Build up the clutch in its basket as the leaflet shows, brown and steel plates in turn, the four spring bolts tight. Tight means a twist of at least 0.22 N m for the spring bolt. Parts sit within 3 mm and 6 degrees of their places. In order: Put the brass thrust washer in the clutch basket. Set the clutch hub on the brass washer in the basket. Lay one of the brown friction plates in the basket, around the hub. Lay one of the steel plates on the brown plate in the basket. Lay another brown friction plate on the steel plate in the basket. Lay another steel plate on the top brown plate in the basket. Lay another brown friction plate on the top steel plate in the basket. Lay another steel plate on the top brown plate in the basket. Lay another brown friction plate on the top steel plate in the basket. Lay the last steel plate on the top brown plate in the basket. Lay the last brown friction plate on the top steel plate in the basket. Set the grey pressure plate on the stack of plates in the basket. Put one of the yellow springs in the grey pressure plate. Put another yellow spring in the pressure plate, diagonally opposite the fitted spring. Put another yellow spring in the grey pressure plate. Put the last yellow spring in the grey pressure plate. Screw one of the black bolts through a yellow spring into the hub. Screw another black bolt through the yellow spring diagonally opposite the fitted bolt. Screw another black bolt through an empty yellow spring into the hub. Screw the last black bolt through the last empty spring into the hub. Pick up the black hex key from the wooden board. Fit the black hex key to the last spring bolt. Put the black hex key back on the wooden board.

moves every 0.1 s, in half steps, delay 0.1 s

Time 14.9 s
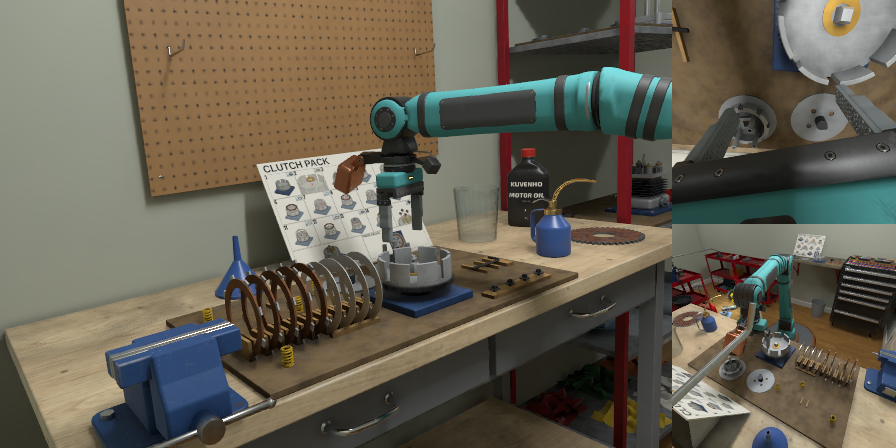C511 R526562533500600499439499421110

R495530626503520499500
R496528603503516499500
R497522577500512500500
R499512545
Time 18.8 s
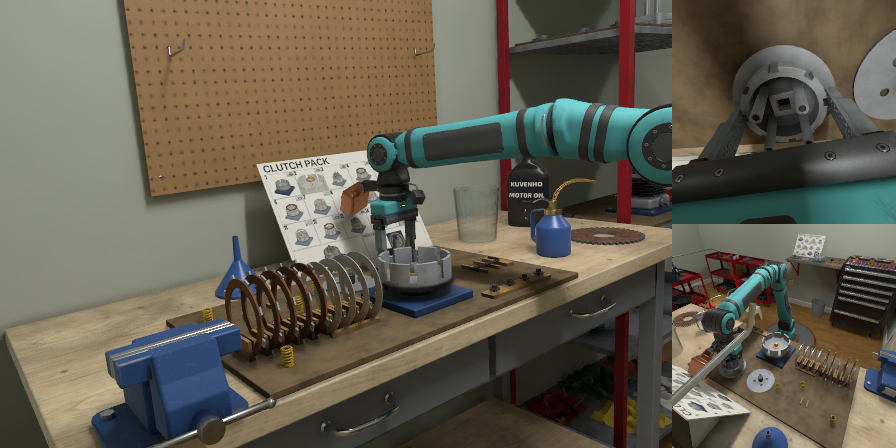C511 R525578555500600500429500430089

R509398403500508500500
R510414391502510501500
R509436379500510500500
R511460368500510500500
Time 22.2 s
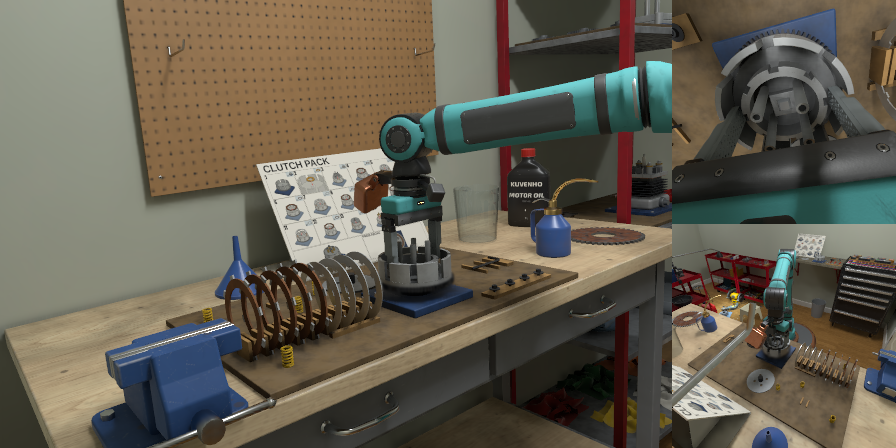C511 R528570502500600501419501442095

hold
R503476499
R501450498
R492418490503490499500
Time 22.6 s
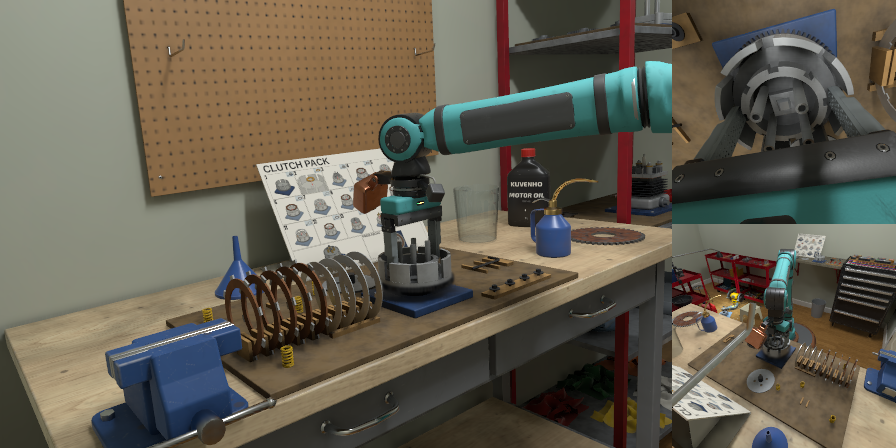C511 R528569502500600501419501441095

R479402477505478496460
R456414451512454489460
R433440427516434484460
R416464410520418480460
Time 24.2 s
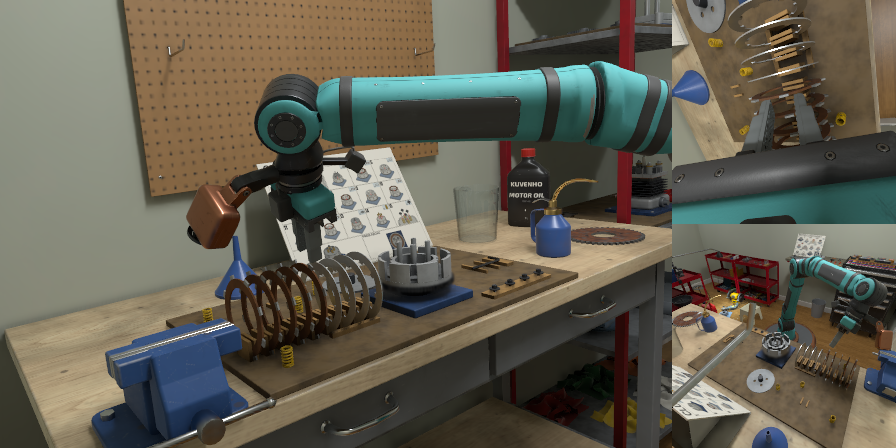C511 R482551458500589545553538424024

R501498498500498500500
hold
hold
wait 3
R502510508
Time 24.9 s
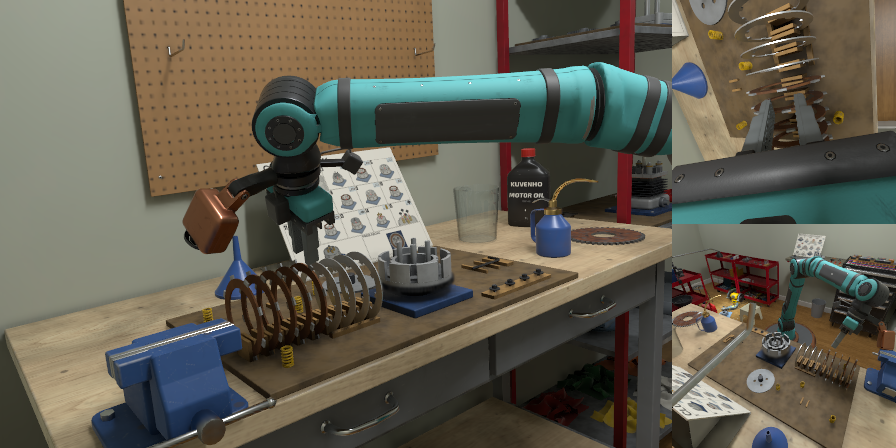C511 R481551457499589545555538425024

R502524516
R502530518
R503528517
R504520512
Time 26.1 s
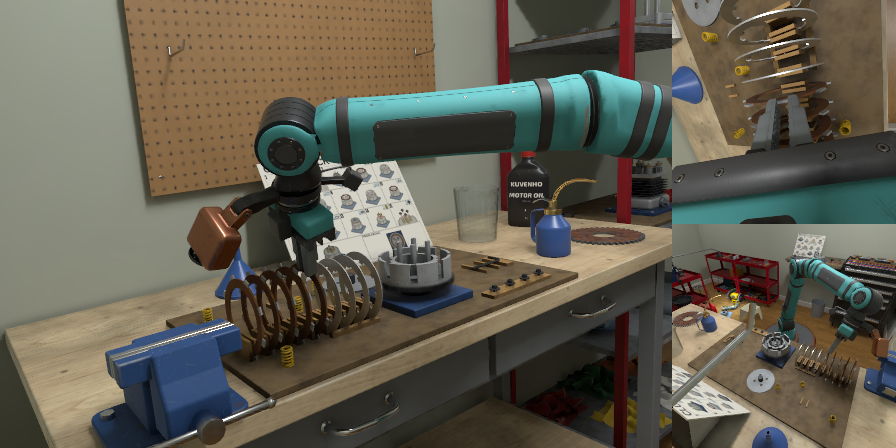C511 R481557461500589545554538425011

hold
hold
R503476499
R503452499
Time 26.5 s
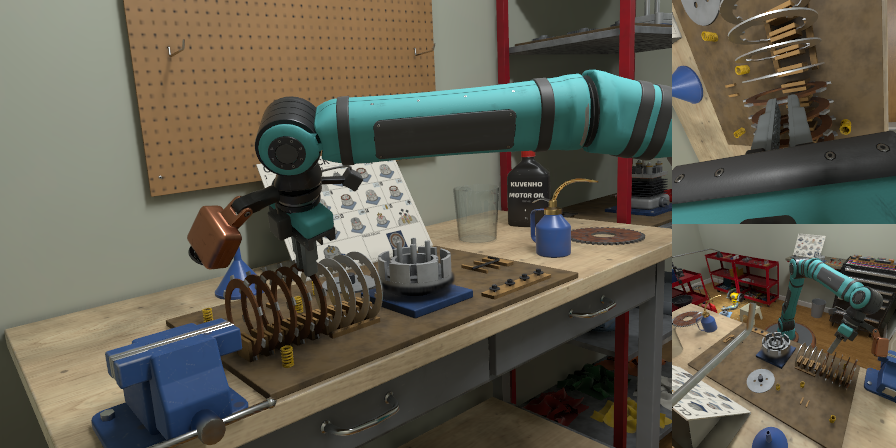C511 R481557461499590545554538425011

R504420501
R509396501499500502500
R513378506498502506500
R521370512495504511500
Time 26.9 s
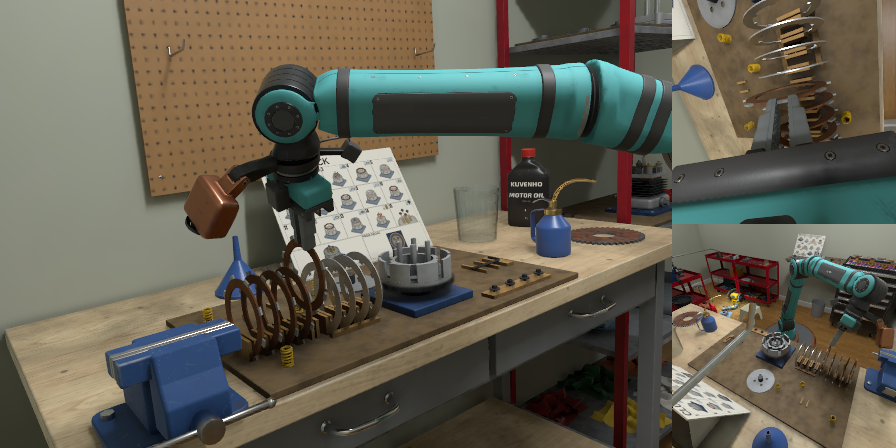C511 R481545461499590544554538425011

R534382520491506521500
R551402529486508529500
R571440542478510543500
R587476553473514554500
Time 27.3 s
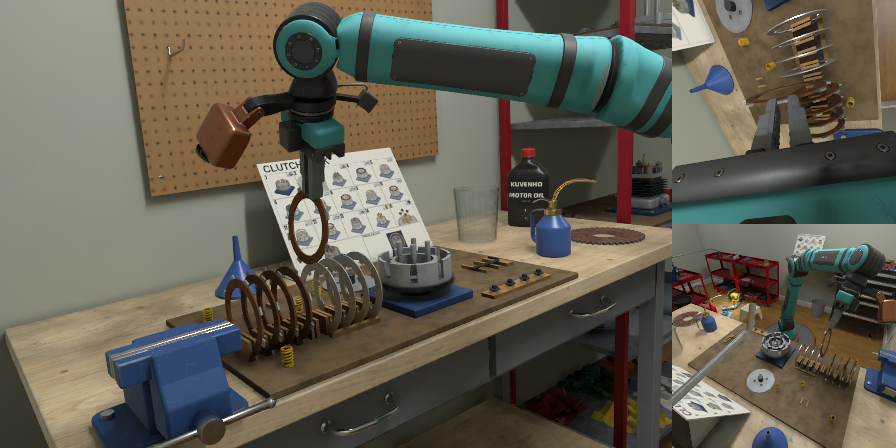C511 R488526465487592538544540420011

R600504559469516561500
R603518561468516563500
R602528563468516563500
R602536563468518563500
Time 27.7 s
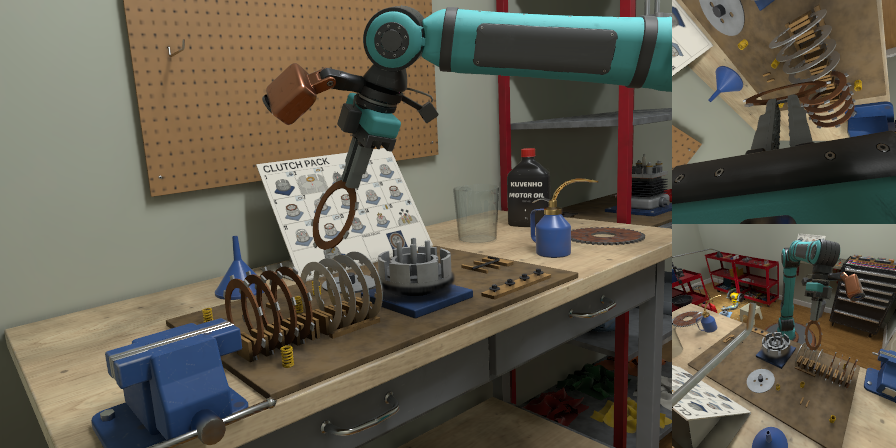C511 R502527474461589526526537411011

R602542563468518563500
R602544563471518562500
R599548564472518561500
R598550563471518558500
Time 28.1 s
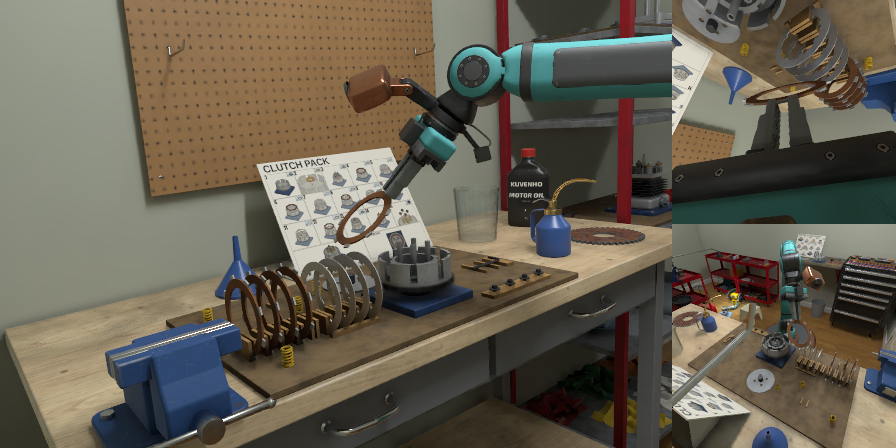C511 R518534484434573516506526404011

R594554560472516553500
R591556558473516552500
R583564555476516547500
R575572550478514543500
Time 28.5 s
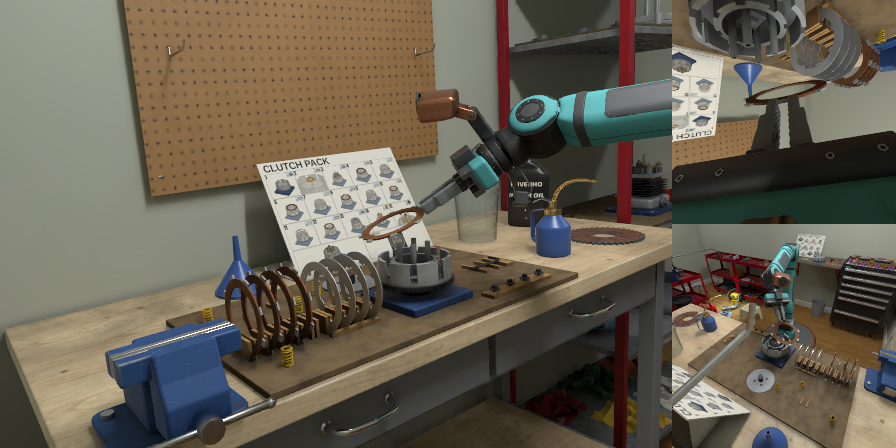C511 R535545495413549512490508401011

R555572537486510532500
R534564520491506521500
R516542508
R506522502
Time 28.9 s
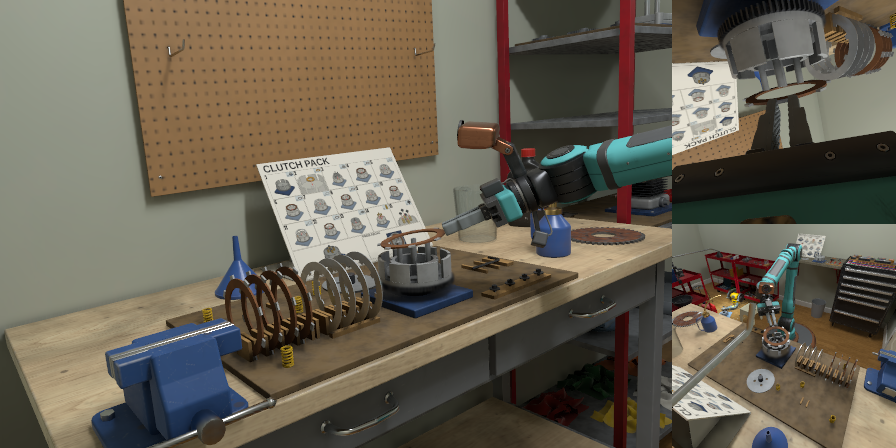C511 R542555500408537514485500401011

hold
hold
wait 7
R499498497
hold
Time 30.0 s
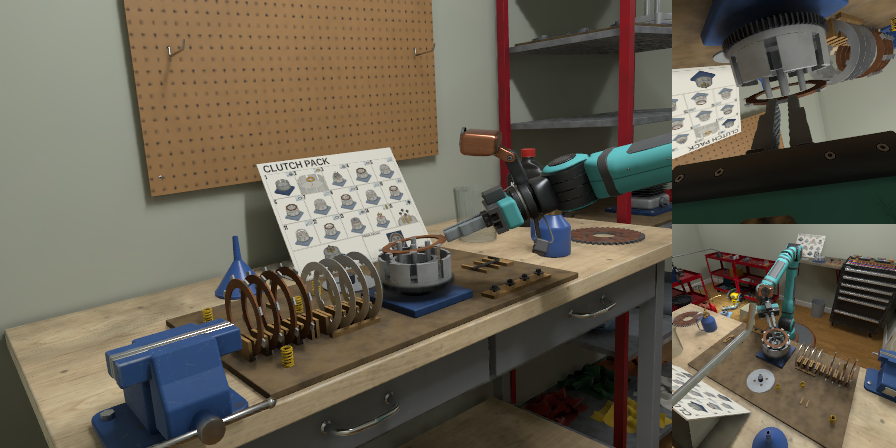C511 R542557500408536514485499401011

hold
hold
R501508498501502503500
R501520498502502504500
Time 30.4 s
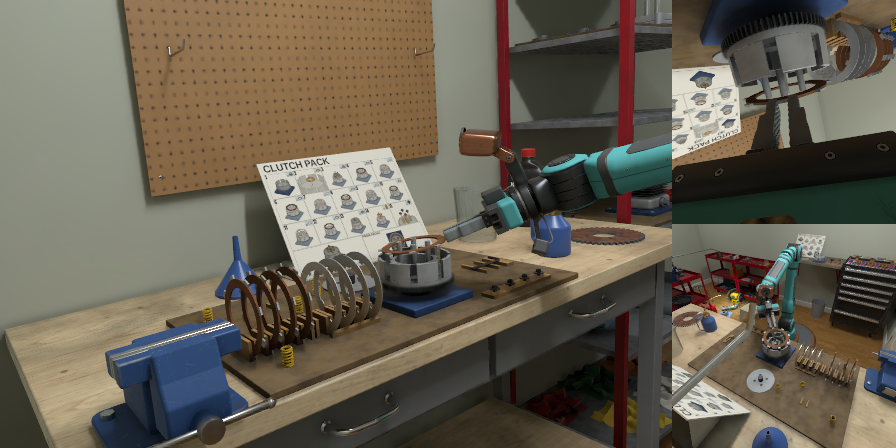C511 R542557500408536514485499401011

R501526498
R501524498
R501518498
R501512498500500500510
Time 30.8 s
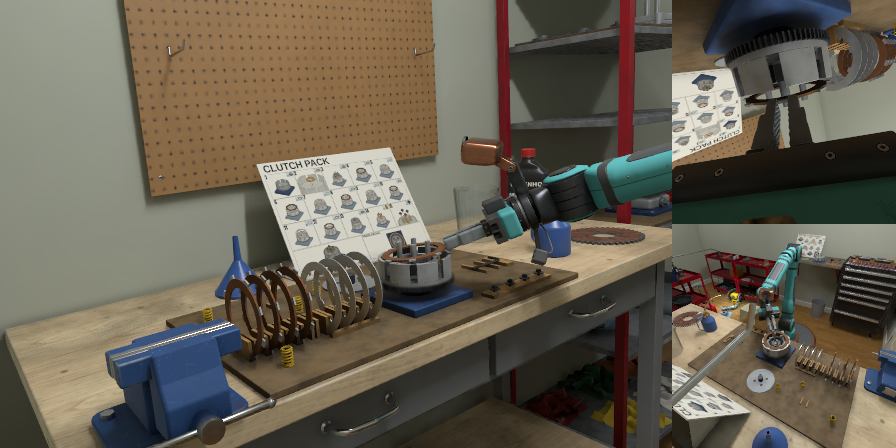C511 R542562500407535515484500401011

R501506498500500500509
hold
hold
hold
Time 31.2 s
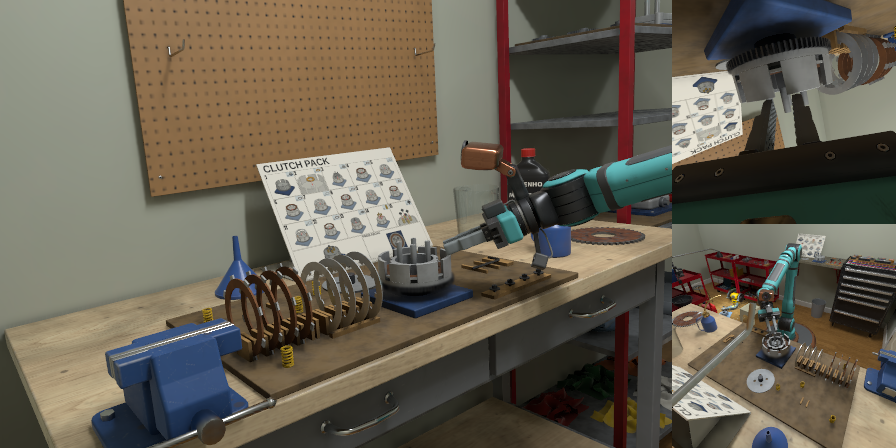C511 R542563499407535515484500401020

hold
R519486496
R533476493500500500496
R524468485498506496500
R501470481494512491500
R477472477492520487500
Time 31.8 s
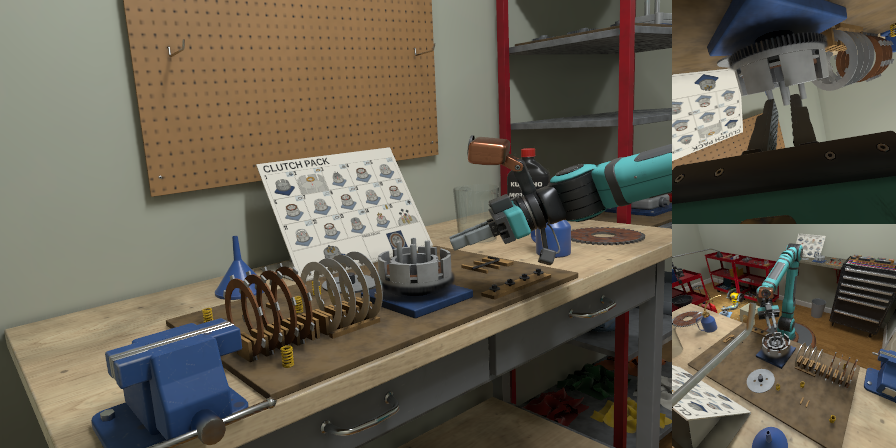C511 R545559498408536516483499402016

R464476474489522483500
R461478472489524483500
R459480471491524484500
R458484472491524484500
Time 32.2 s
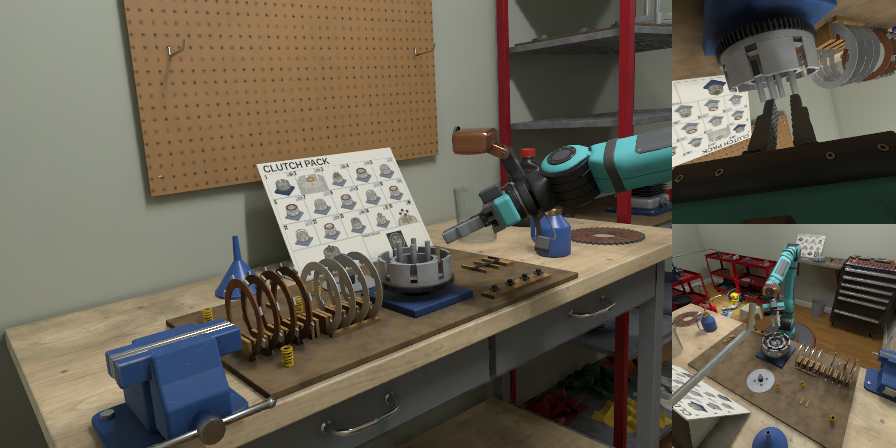C511 R540556495413544523472496404016

R458488472491524484500
R458492472491524484500
R459496471489524483500
R461496472489524483500
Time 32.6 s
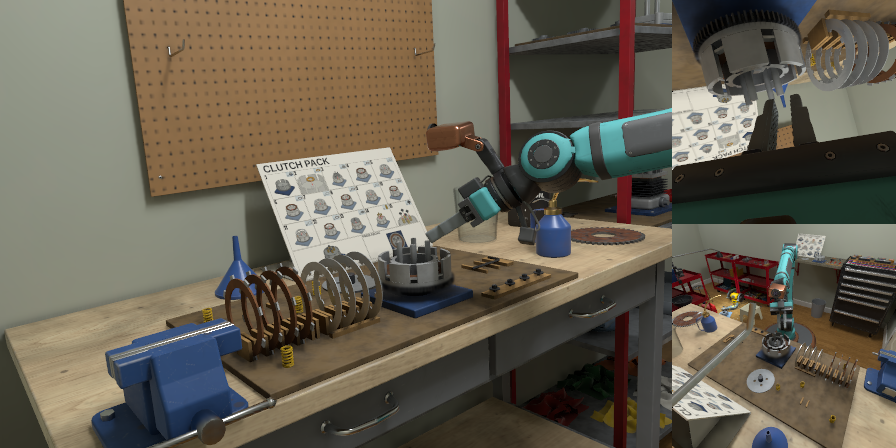C511 R533555490422553532459494409016

R460496473491524482500
R461496472492524483500
R461496472492524483500
R461496472491524484500
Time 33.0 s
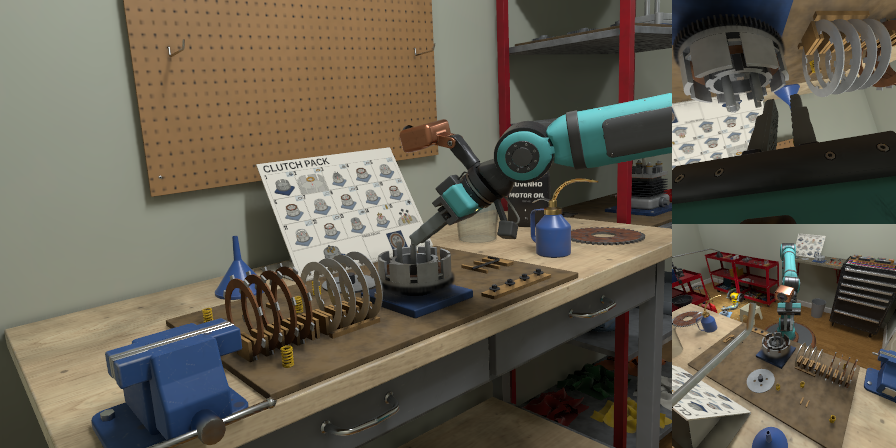C511 R526555486432563538447493416016

R461496472489524483500
R461496472489524483500
R462498470489524483500
R462498470489524483500
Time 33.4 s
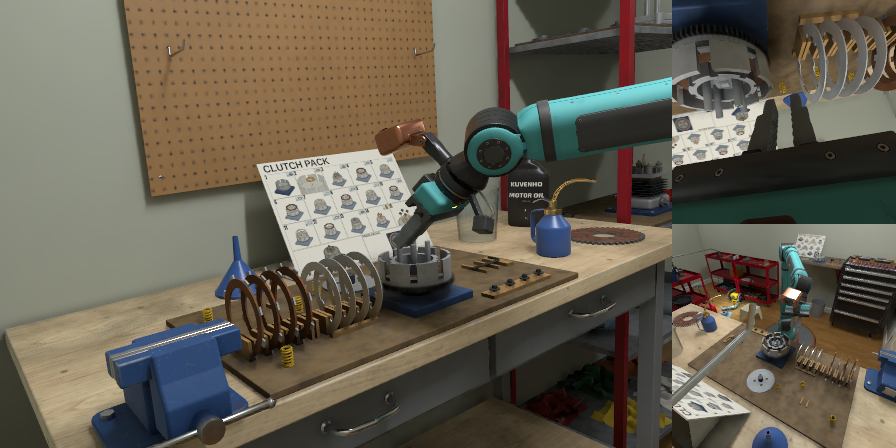C511 R519554481446572543434495425016

R462498470489522483500
R462496470491522484500
R465498470491522484500
R471498476493518486500
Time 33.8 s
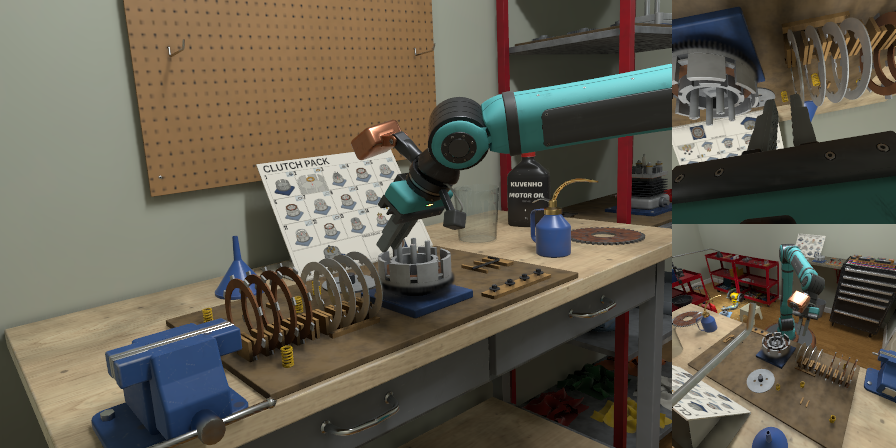C511 R512554476459579545424497435016

R479500481495514489500
R488498489
hold
hold
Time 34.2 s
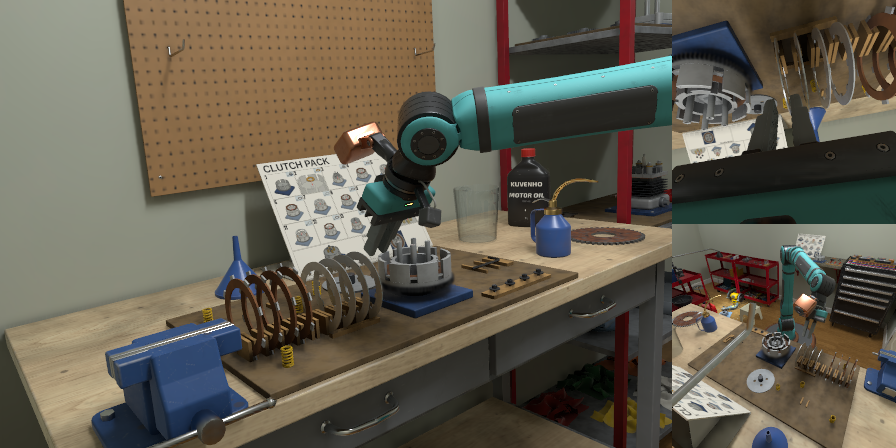C511 R508555473467583545419500441016

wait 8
R504496501
hold
hold
R499512509498500499500
R493526517
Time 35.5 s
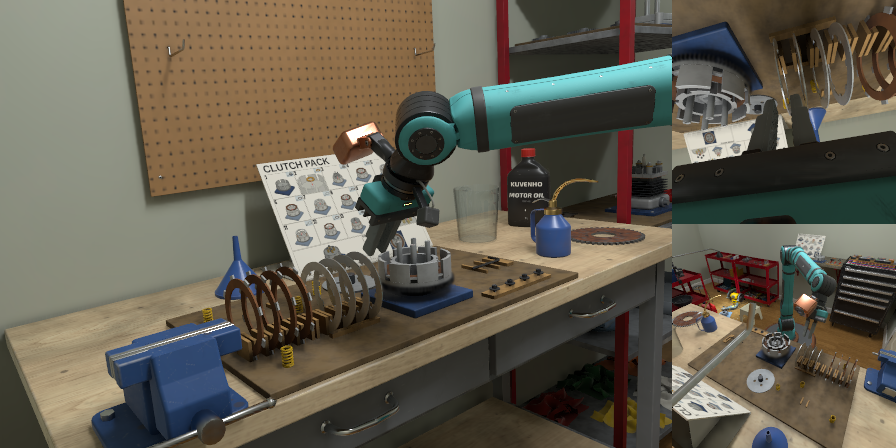C511 R508555473467583545419500441016

R490536522
R489534519
R493524514
R496516509
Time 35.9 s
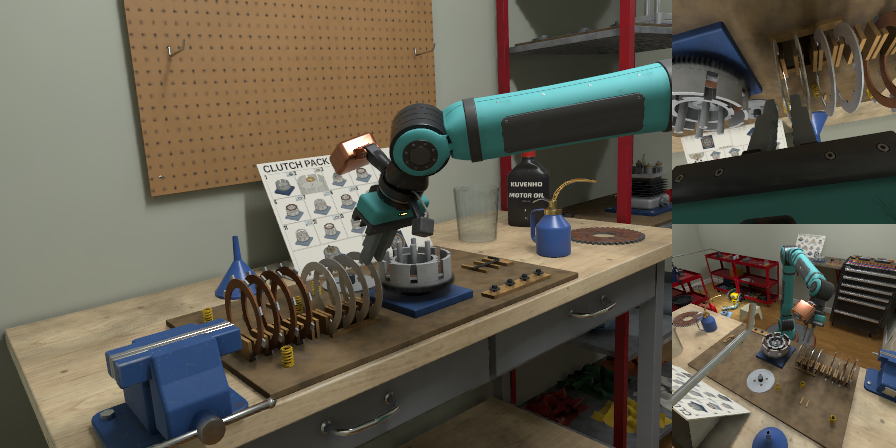C511 R506560476467583545419500441016

hold
hold
hold
R503496499500500500484
